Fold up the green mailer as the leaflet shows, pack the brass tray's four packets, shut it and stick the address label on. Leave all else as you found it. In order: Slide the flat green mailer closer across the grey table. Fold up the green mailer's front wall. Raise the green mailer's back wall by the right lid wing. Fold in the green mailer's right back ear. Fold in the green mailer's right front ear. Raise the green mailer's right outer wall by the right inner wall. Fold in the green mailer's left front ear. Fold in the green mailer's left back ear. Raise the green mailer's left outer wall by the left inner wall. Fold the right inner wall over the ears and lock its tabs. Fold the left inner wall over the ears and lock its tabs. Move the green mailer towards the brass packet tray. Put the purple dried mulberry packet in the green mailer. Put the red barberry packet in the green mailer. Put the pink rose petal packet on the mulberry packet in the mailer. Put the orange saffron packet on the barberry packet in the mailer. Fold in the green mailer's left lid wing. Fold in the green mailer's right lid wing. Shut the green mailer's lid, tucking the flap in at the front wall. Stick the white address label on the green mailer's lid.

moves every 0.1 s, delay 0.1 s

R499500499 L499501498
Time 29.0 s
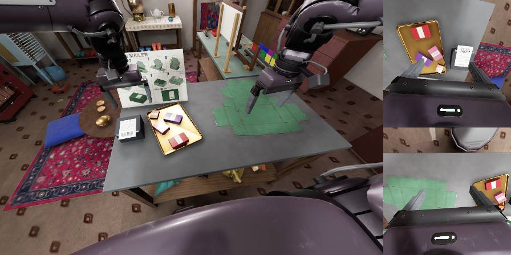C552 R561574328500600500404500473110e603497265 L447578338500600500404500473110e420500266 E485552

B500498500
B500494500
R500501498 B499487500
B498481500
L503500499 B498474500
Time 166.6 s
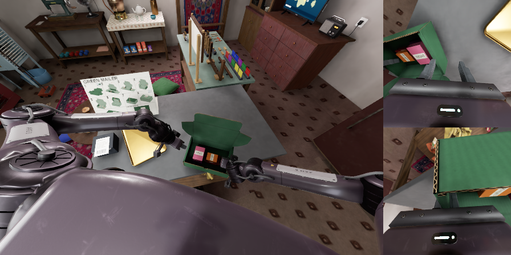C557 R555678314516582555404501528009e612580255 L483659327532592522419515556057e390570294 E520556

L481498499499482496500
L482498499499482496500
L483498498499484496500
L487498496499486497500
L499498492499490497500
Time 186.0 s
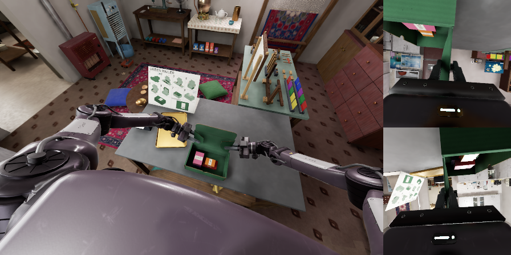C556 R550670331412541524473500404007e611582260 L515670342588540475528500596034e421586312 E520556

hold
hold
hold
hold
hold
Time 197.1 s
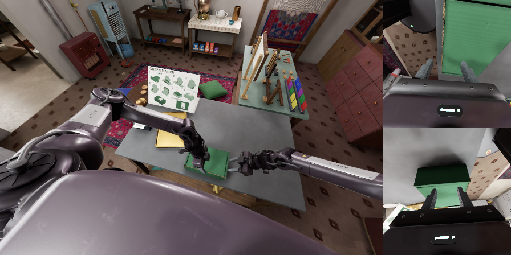C556 R558677308449585515472500404035e623566252 L519673306533594487526504596055e432574322 E520556

R526491541497500492472 L478497523516498502500
R524493540497500492500 L476498523516498502500
R515496526 L476497523517497502500e475488493
L476497523517497502500
R502502500500500499500 L477496522517498502500
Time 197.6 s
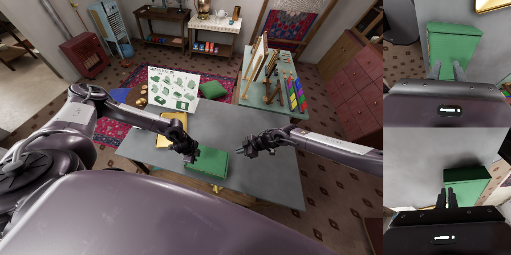C556 R568672325459590512472500404000e618563261 L506670317529594518522475594030e420570318 E520556

R502502499 L477496522517498502500
L476497523517498502500
R501502501 L476497524516498502500
L476496524516497502500
L477495523517497502500e477499483
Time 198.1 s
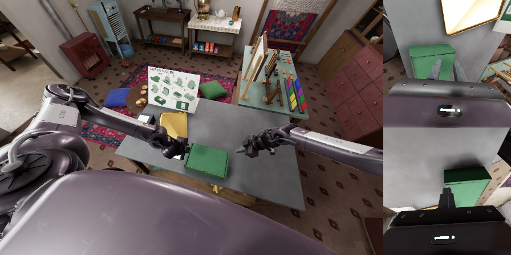C556 R568672325460591512472500404000e618563261 L492668330525585547520448583030e409567313 E520556

L477495522517497502500e479504482
L477495521516498502500e486506486
L486497514511499502500e492503492
Le496499497
L503501502
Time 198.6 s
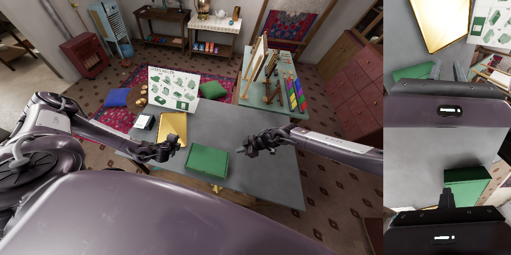C556 R568672325460591512472500404000e618563262 L481665339519571568520430568030e404570308 E520556

hold
hold
hold
L502501501
R501503500 L503502502
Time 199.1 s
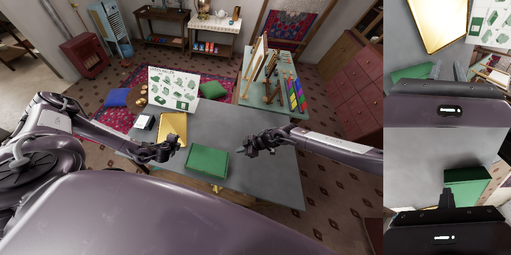C556 R568672325460591512472500404000e618563261 L481665339519571568520429568030e405570308 E520556

hold
hold
hold
B500503501
L501501501 B500513503
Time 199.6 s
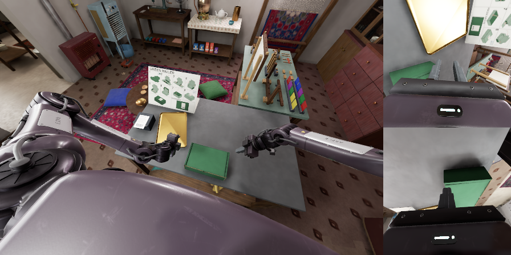C556 R568673325460591512472500404000e617563261 L481665339519571568520429568030e404570309 E520556

B499526506
B498538509
R496501503 B498546512
B498549512
B498547511
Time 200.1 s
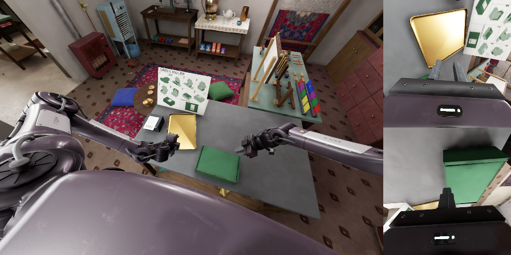C557 R565673324459591511472500404000e614562260 L478665339519571568520430568030e400569306 E520556

B498542510
B499533509
B499521506
hold
hold
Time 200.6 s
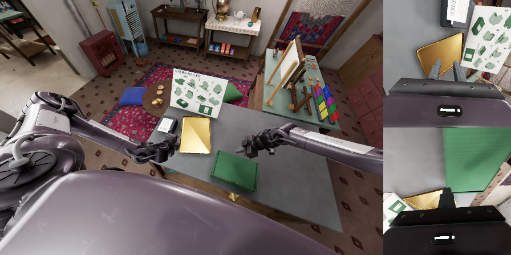C557 R567672323460591511472500404000e618562260 L480665338520571568520429568030e403569306 E520556

hold
hold
hold
hold
hold
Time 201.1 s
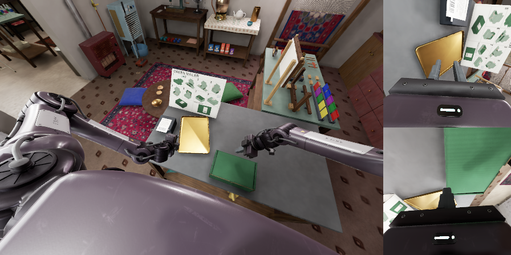C557 R565672324460591512472500404000e615562260 L478664339519571568520430568030e400569306 E520556

hold
hold
hold
L484503504504500499500e491502491
L467506509508500497500e483504482
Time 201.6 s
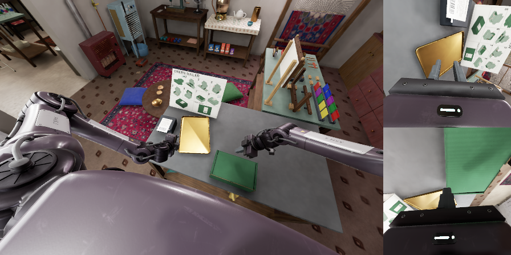C557 R565673324459591512472500404000e614562260 L476665340520569569520428567030e398569305 E520556

L459507511510499497500e481505478
L459505512510499497500e484505479
L460505512510500497500e486503481
L462505512510500497500e489502485
L462506511510499498500e492504487
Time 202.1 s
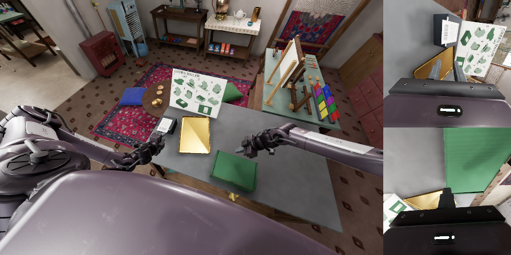C557 R565672324460591512472500404000e615562260 L454668346523555581515416553030e391572294 E520556

L465505511509499498500
L478503506505500498500
L493501501502500499500
hold
hold
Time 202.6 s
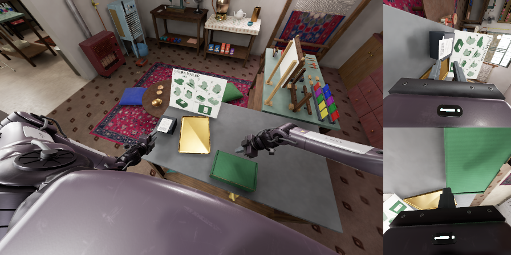C557 R565672324460591512472500404000e615562260 L444669350524547585512412545030e390573292 E520556

hold
hold
L500500498
L499500498
hold
hold
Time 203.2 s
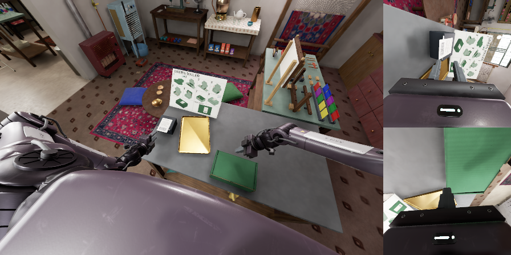C557 R565672324460591512472500404000e615562260 L444669349524547585512412545030e390573291 E520556

hold
L502514509506500499500
L505527519512500497500
L507531523513501496500
L507529523513501496500
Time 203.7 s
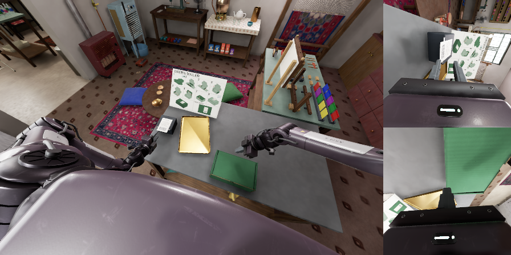C557 R565672324460591512472500404000e615562260 L445678356526534590510406533030e399587294 E520556

L507522521511500497500
L507515518509500498500
L506509517507499498500
L505507516505499498500
L503504510
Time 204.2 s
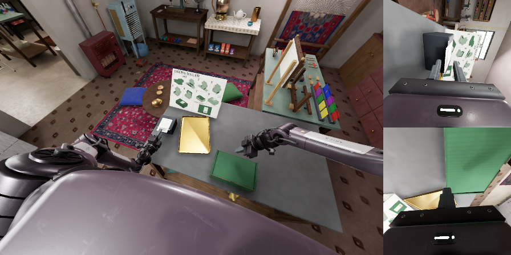C557 R565672324460591512472500404000e615562260 L448685367527519594505402518030e412601292 E520556

hold
hold
hold
hold
L500501499500500500470
hold
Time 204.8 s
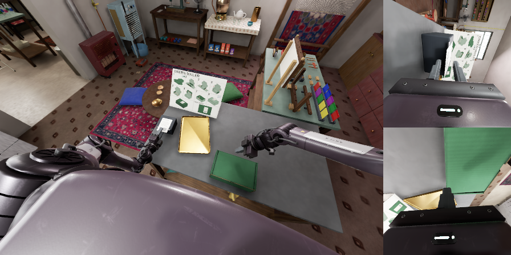C557 R565672324460591512472500404000e615562260 L449686368527518595505402517030e414604291 E520556

L501501500
hold
hold
hold
hold
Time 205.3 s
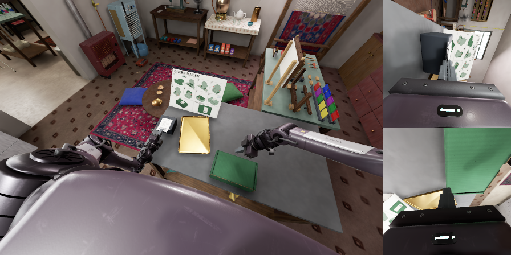C557 R565672324460591512472500404000e615562260 L449685369527517595505401516000e414604292 E520556

hold
L498502492
L496499485
L493494476
L492487472
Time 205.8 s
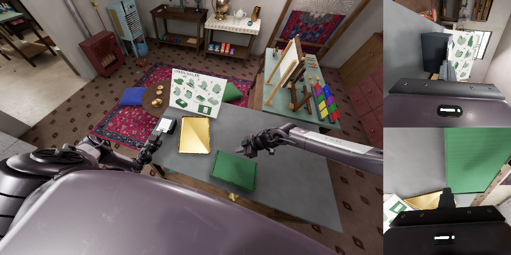C557 R565673323460591511472500404000e615562259 L448685365527517595505402517000e411602290 E520556

L492480472e475485493
L493476473e471483488
L497474475e473483487
L505475476502501500500e480488488
L521482482503501499500e493500488
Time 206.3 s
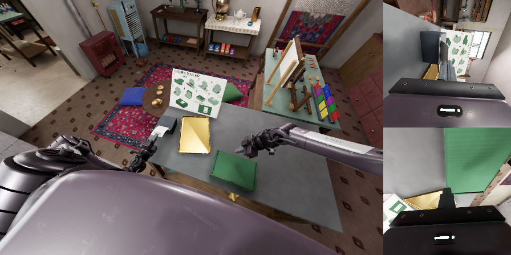C557 R565672324460591512472500404000e615562260 L445673351527518595505402517000e398594285 E520556

L535491488504500499500e506514488
L544497491504500499500e514523486
L547499492505500499500e517527482
L548499493505500498500e520528480
L548499493504500498500e523527478
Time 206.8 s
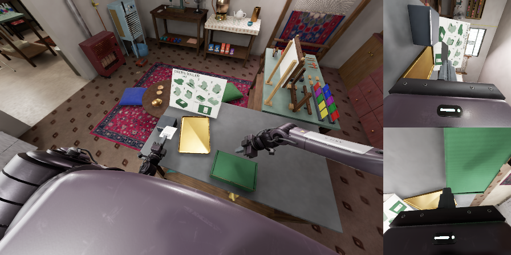C557 R565673324460591511472500404000e615562260 L466669345527510596503401509000e405606276 E520556

L547499493504501499500e526525477
L546500492505501499500e530525476
L547500493505500499500e534524475
L544500494504500499500e534520476
L527500495e521511486
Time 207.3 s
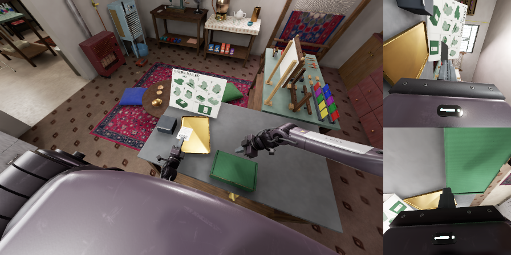C557 R565672324460591512472500404000e615562260 L492668343528501596501400501000e422619262 E520556

hold
L499500500
hold
hold
L500501499
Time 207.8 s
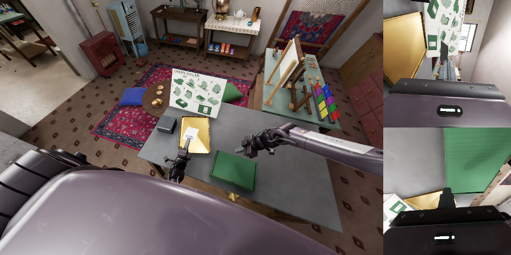C557 R565672324460591512472500404000e615562260 L496668342528500596501400500000e424620261 E520556

B498497499
B494487497
B488473494
B483460492
B479452490
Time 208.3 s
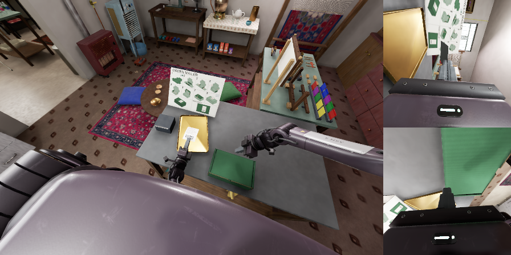C557 R566672323460591511472500404000e619562256 L497668341528500596500400500000e428620258 E520556

B477450489
B478452489
B481458491
B486468493
B493481496
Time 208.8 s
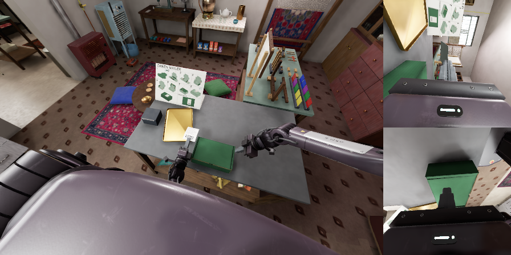C556 R565672325459591512472500404000e614562262 L496668343528500596501400500000e424620263 E520556

hold
hold
hold
hold
hold
